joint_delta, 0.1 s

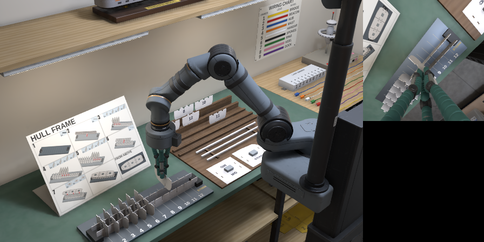R joints -61 13 33 102 -15 54 -138, 389 413 116, 0 -1 -100, -13 -99 1, 5. Torso joints 809. Base. Camera -621 1197 1125, 64 -56 -53, -65 -76 1

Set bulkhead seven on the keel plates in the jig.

R493465529442491528473495
